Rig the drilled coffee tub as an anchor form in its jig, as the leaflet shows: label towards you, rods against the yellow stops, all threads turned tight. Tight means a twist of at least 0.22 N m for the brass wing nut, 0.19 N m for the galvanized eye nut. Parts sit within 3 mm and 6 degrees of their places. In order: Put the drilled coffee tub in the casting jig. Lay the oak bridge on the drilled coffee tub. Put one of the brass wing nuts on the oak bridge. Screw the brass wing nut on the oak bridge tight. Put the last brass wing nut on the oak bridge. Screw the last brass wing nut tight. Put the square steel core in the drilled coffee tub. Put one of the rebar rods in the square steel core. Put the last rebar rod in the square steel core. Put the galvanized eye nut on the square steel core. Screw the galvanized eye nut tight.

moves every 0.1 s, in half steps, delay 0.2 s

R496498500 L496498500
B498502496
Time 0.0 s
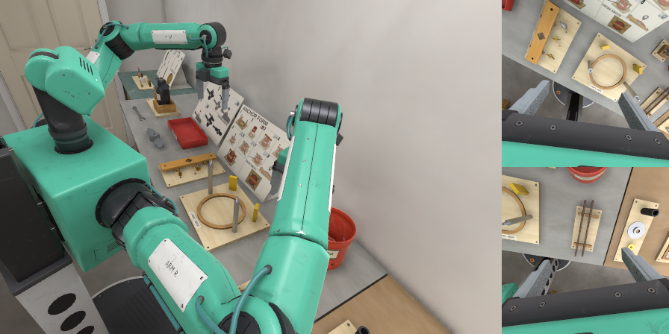C535 R537604360500600500576500435110e509579277 L476590471500600499576499435110e389551503

B494509484
B489517468
B484526453
B479532442
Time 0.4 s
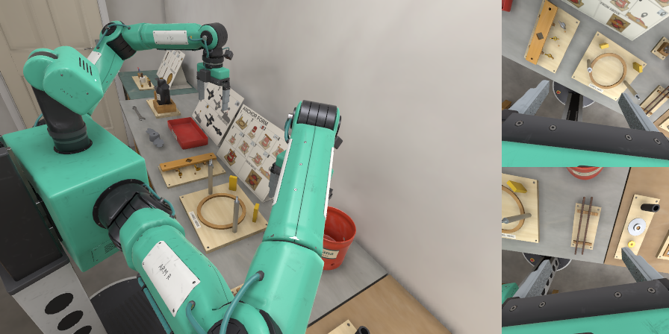C535 R532605354499600500573500431110e500579272 L477591468500600499573500431110e391551503

B476537433
B475540427
L500500500 B475541426
B476539430
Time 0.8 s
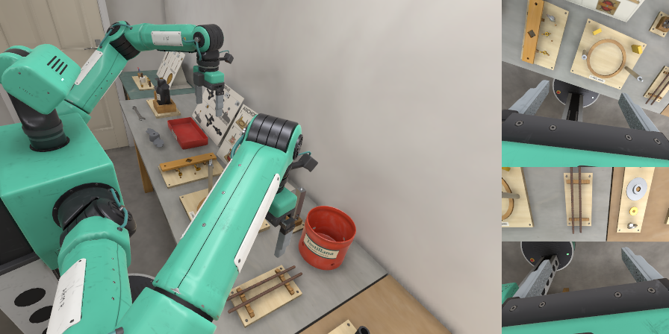C535 R507604331500600500559500419110e461579257 L473590454500600499558499419110e397551505

B478535436
B482529448
B487521461
R502500500 B492512476
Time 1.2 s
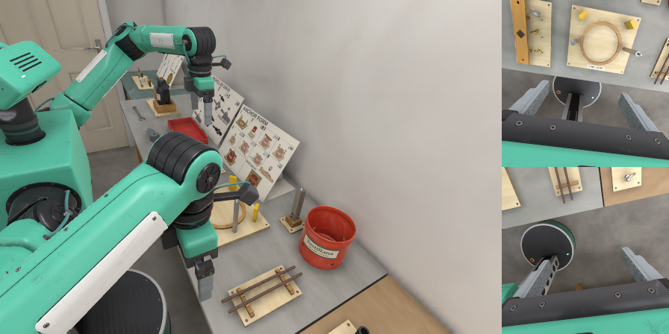C535 R479604315500600500543500410110e420579250 L469590441500600499543499409110e403551504

hold
hold
hold
hold
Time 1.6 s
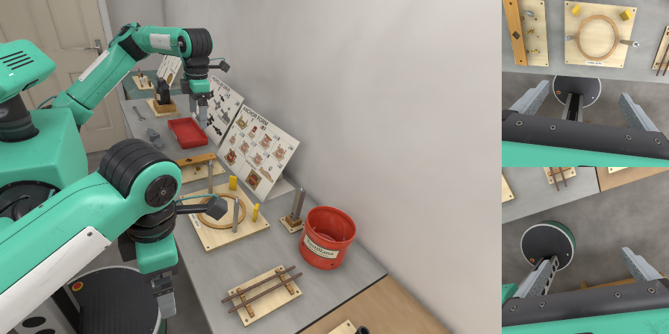C535 R473604311499600500539500408110e411579249 L469590438500600499539500408110e405551504

hold
hold
hold
hold
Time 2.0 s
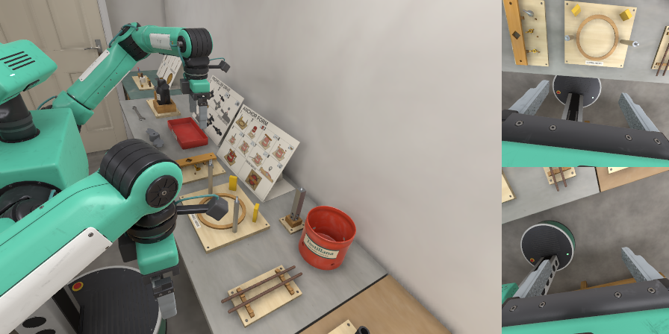C535 R473604311500600500539500408110e411579249 L468590438500600499539499408110e405551504

hold
R500498500502502500500
R506500500506504500500
R516504499510506498500 L496498502
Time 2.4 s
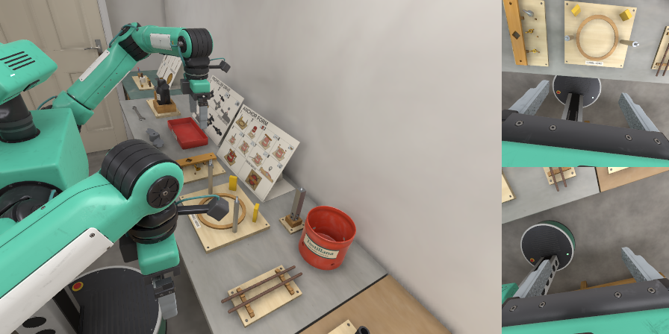C535 R473604311499600500539500408110e411579249 L468590438500600499539499408110e405551504

R526508497514508498500e520534493
R536512495518512501500e526544491
R546516496522516501500e532552493
R554520498524518501500e538558495
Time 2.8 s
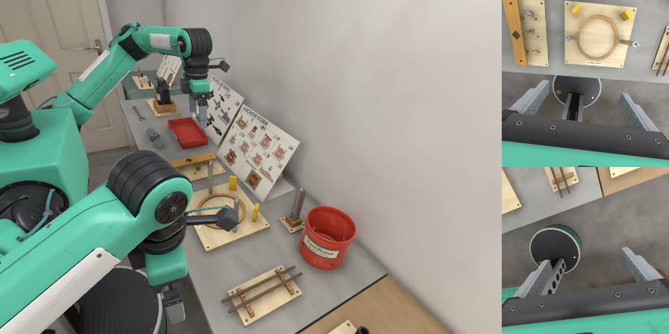C535 R479606310500599511533510406110e414586248 L468590438500600499539499408110e405551504

R562524502526518503500e546566498
R572530506528520505500e554572502
R580538513528520505500e560574508
R587542521528522507500e569576516
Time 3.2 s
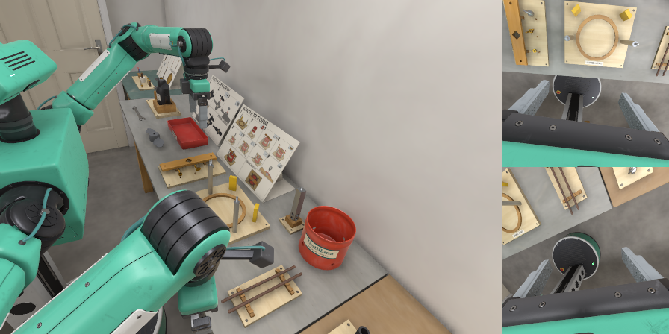C535 R493612310500596529519529406110e423599247 L468590438500600499539499408110e405551504

R595548533528522511500e577576527
R598550545526520513500e585574535
R602552560524520513500e590566547
R601552576520518515500e590556557
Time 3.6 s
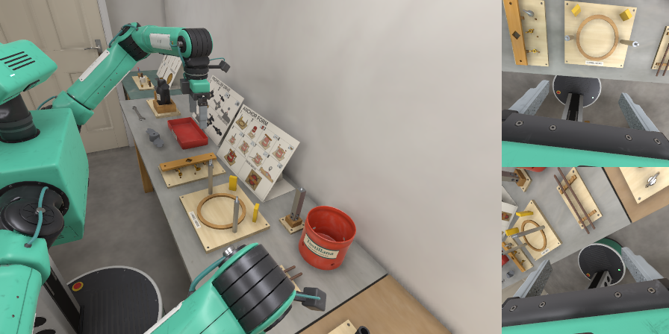C535 R513622317498588548502548412110e439614252 L468590438500600499539499408110e405551505

R601550592516518515500e598548571
R599546603512516514500e599532581
R592544611506514514500e595520589
R584540617499514516500e593504597
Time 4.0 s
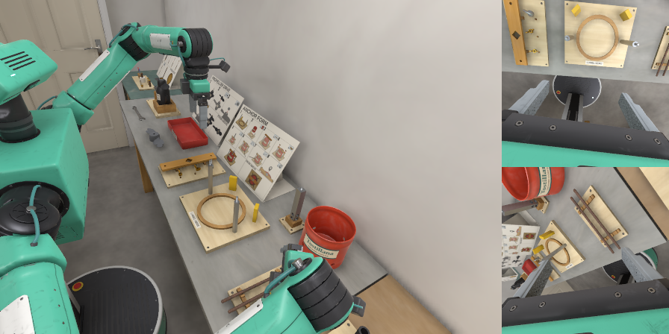C535 R534633335495581558485557419110e459624266 L468590438500600499539499408110e405551505

R574540617491514516500e585492601
R566536610484514513500e580480607
R557532600478514511500e572472609
R549526586472514511500e560462608
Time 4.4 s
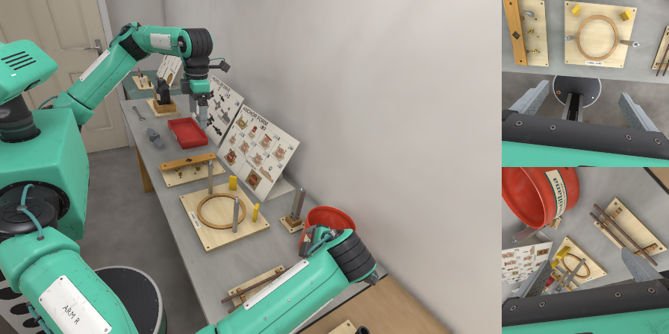C535 R551642358490583554471550418110e477623287 L468590438500600499539500408110e404551505

R544520570468514509500e550454606
R538508553464514505500e541448599 Le506504498
R533494539462516501500e531444595
R529482527464516497500e521448587
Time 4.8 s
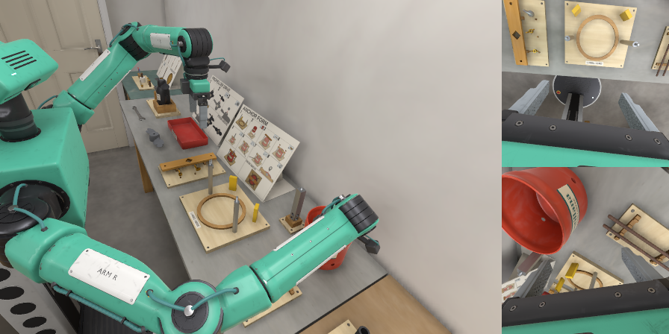C535 R561647373488593536460528413110e487614309 L468590438500600499539500408110e405551505

R527472519466516493500e515448581
R524468511470516493500e510452572
R520462509476514491500e506454562
R514466504480512491500
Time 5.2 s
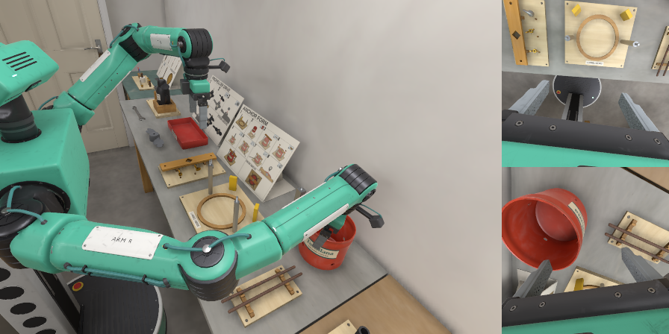C535 R567643378493599515451510413110e490605321 L468590438500600499539499408110e405551504

R510468502484510493500
R506476502488508496500
R502486502492504496500
R500492500
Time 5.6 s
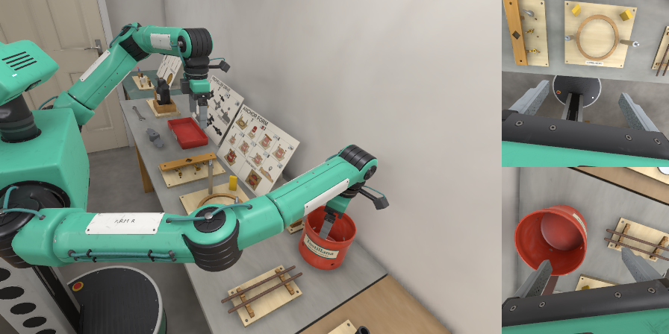C535 R571636378499600501444501417110e491597332 L468590438500600499539499408110e405551504

hold
hold
hold
hold
hold
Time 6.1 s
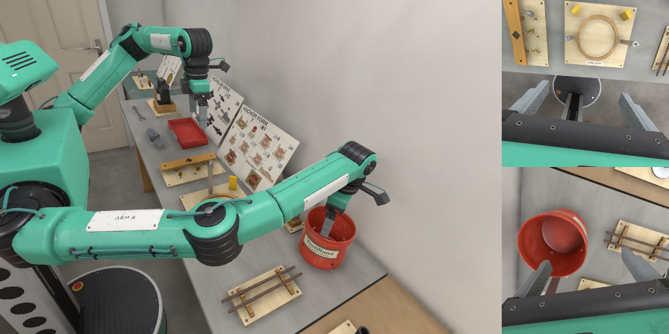C535 R571636378500600500443500417110e491596332 L468590438500600499539499408110e405551504

R492496502
R490494502
hold
hold
hold
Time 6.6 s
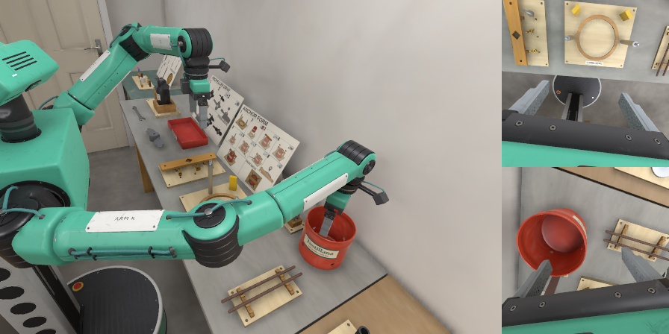C535 R571635378500600500443500418110e491596331 L468590438500600499539499408110e405551504

R496518502500500500474
R496540502500500500460
R496560500500500500460
R494568500500502500460
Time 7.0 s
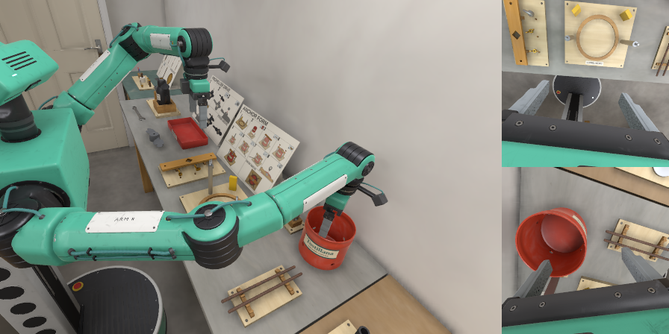C535 R570638379500600500444500417110e491597331 L468590438500600499539499408110e405551504

R494564502
R494552504500500500500
R496542502500500500460
R496542500500500500462
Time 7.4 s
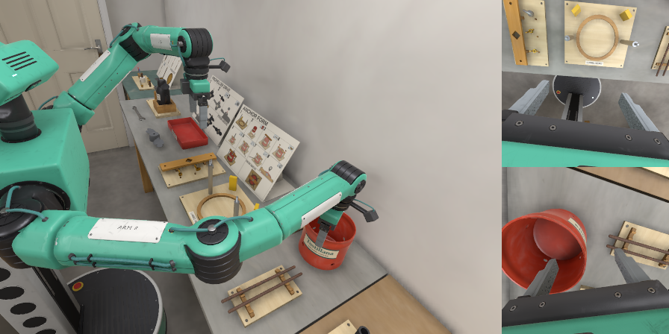C535 R570653379500600500443500418070e491604328 L468590438500600499539499408110e405551504

R496542500
R496540502
R498536502
R496528502
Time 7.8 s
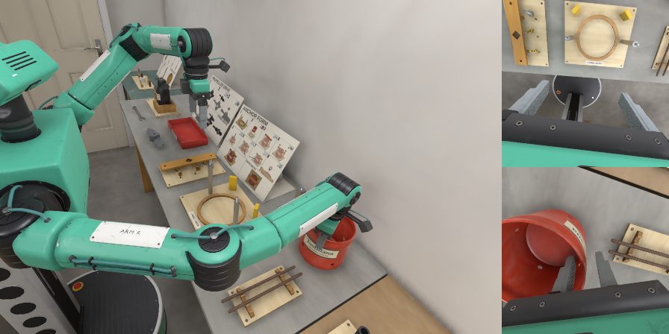C535 R570662379500600500443500418032e492609327 L468590438500600499539499408110e405551504

R496516500
hold
hold
hold
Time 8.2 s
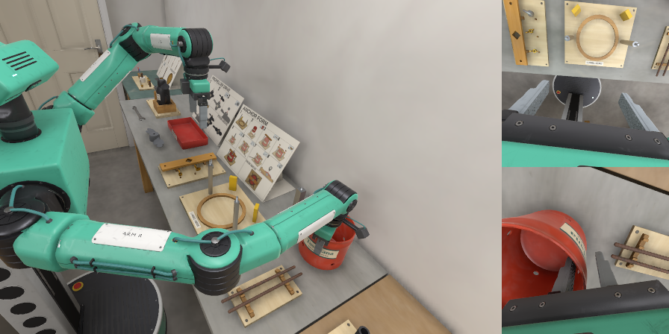C535 R570667379500600500443500418032e492611327 L468590438500600499539499408110e405551504

R498496502500500500468
hold
R496498502
hold
hold
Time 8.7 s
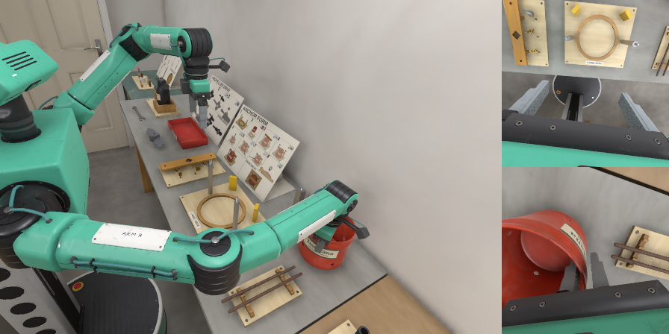C535 R570666379499600500443500418004e492611327 L468590438500600499539499408110e405551504

hold
R496484500 L494510510
R492460500e500480504 L487528526
R474438503500502498500e497468484 L480550545500498500494
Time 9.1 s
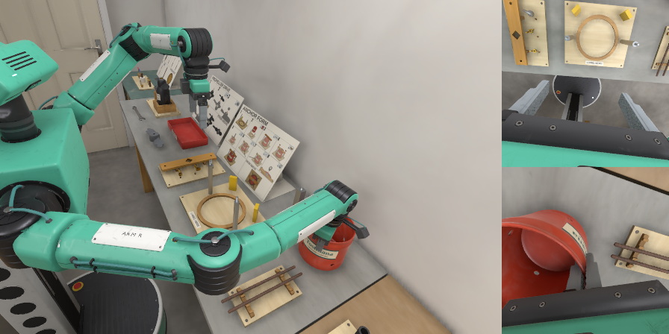C535 R570666379499600500443500418004e492611327 L468590438500600499539499408110e405551504

R442428504500506498500e490466454 L474568563
R416432503500508500500e484472437 L470578569500498500496
R402442503502510502500e480476433 L470582571500496500500
R394452506500512502500 L470584571500496500496
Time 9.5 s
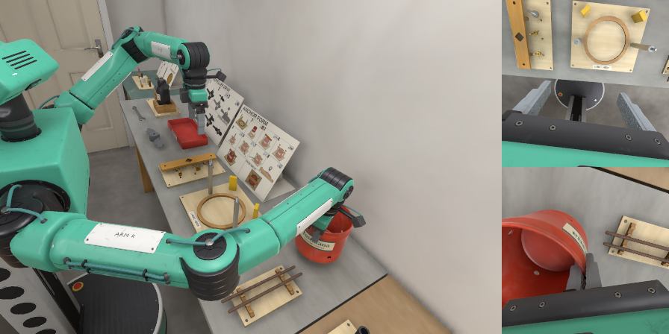C535 R560653379501600499440500420004e489604317 L464605450500600499540499408100e400558517

R394456512500512502500 L471584573
R395456524500512502500 L471584573500498500496e464546557
R401458537502512502500 L471582573500496500500e460544553
R406462553502512500500 L471582573500496500496e460548551
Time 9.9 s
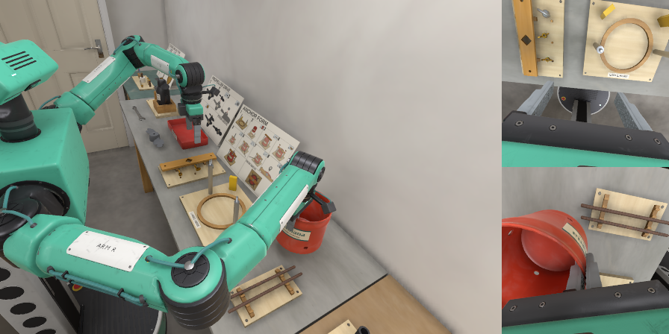C535 R542645381500600499435500424004e486600308 L459620463500600499542499409092e394565527

R414470567500512500500 L472582571e460552549
R423482583500512502500 L471584573500498500496e458552545
R439490592500510502500 L472584571e459552541
R443496598502510500500 L472584571500498500496e457552539
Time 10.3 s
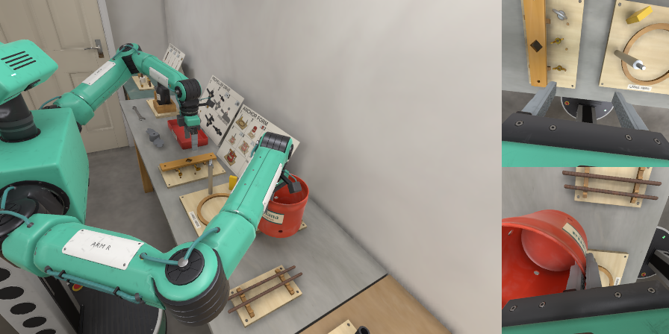C535 R521638395500600499427500431004e486596310 L453640480500600499544499410084e383578541

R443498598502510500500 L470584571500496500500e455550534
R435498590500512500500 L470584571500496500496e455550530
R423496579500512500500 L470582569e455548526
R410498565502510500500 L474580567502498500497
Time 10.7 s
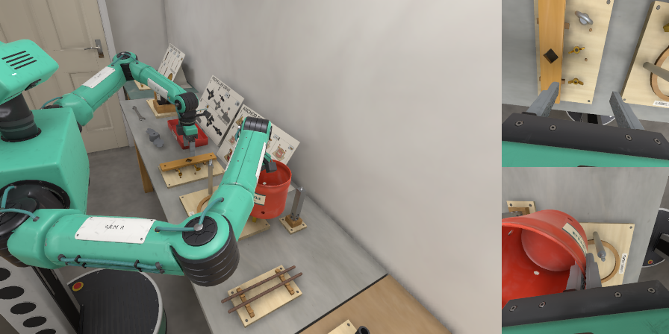C535 R511638413500600500423499436004e489594321 L448656493500600499546499411076e375586547

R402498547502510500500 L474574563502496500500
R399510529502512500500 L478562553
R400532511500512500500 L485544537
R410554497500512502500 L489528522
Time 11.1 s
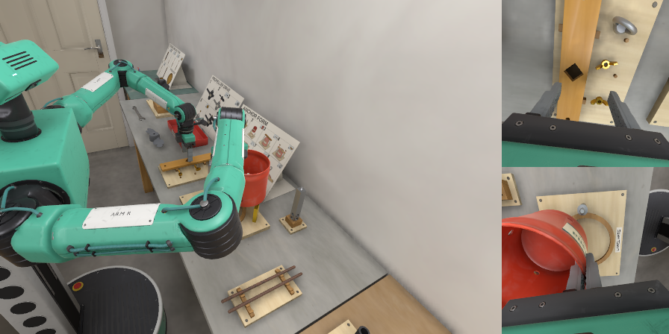C535 R490639427500600500417500444004e490591333 L442675509500600499548499412073e364597553

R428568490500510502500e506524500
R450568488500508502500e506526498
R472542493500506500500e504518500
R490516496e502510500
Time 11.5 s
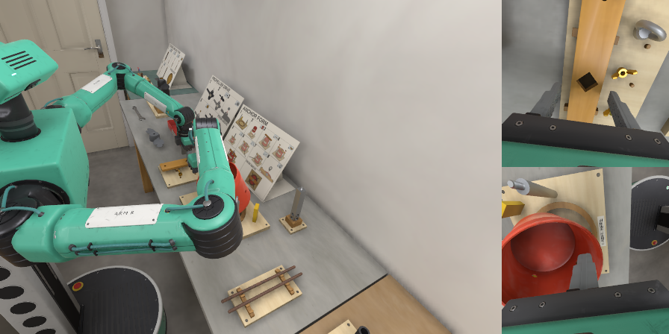C535 R475652426500600500413500450000e491595334 L441678512500600499548499412073e362599553

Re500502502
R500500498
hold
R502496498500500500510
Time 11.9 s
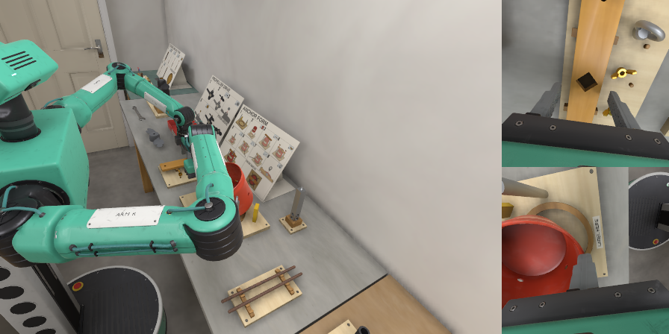C535 R473654426500600499412500452000e491596334 L441678512500600499548499412073e362599553

R508492502500500500509
R514488506500500500513
R518484509
R516482509500500500521
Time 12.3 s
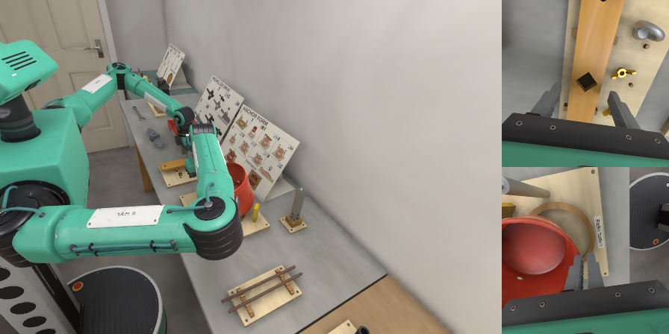C535 R475652427500600499412500452009e491596335 L441678512500600499548499412073e362599553

R516478509
R516472507502500500506
R514468504
R510474502
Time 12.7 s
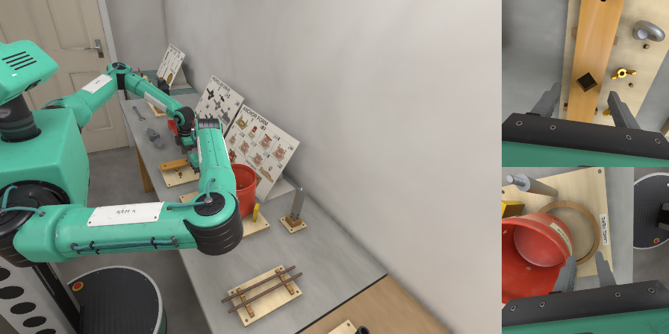C535 R478649429500600499412500452036e491594336 L441678512500600499548499412073e362599553

R506484502
hold
hold
hold
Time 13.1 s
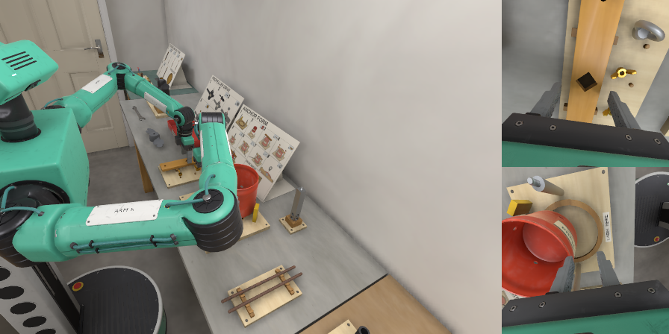C535 R481645430500600500412500452036e490593337 L441678512500600499548499412073e362599553

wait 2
R500500494
hold
R500500496
hold
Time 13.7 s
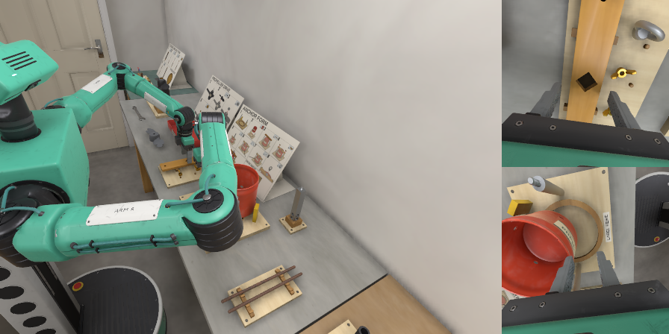C535 R481645429500600500412500452036e490593336 L441678512500600499548499412073e362599553

hold
R514504508500500500496
R527510519
R529522519
R518534513
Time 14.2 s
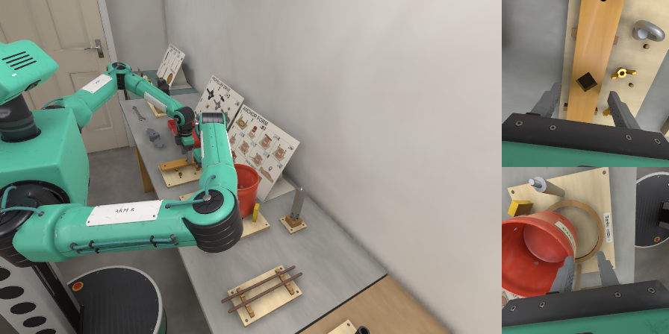C535 R482645430500600500412500452032e490593337 L441678512500600499548499412073e362599553

R506542504
R502542500
R500540498
R500534498
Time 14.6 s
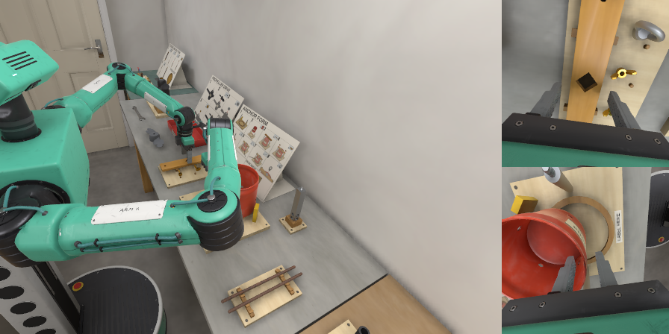C535 R486652433500600499412499452032e491597340 L441678512500600499548499412073e362599553

R498518496
R498506496
hold
R498498498
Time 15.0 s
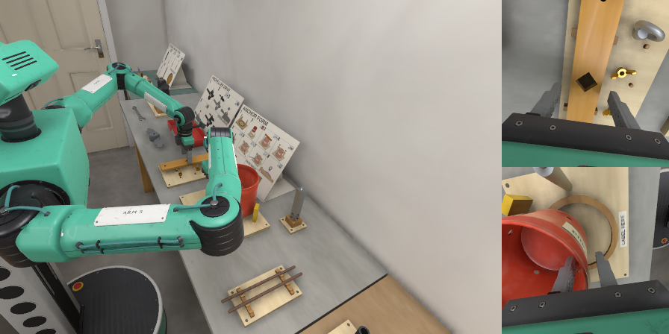C535 R486659433500600500412500452032e492601340 L441678512500600499548499412073e362599553

R498498498500500500468
hold
hold
hold
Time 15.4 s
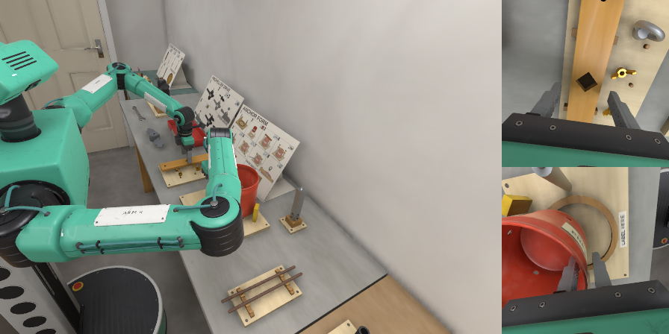C535 R486659433500600500412500452004e492601340 L441678512500600499548499412073e362599553

R498496496
R494486494
R488474492e498484496
R473478483e496480490
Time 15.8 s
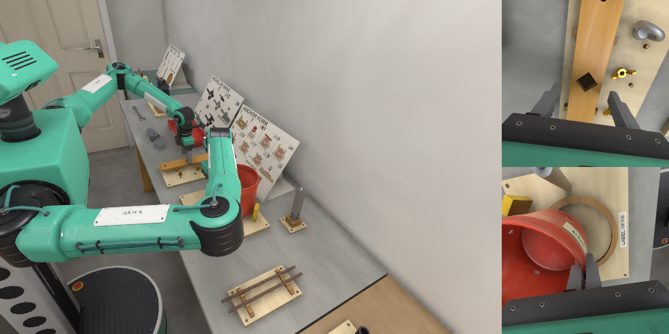C535 R486658433500600499412499452003e492600340 L441678512500600499548499412073e362599553

R459488475e499492480
R453496470e499498482
R455498470
R463500475
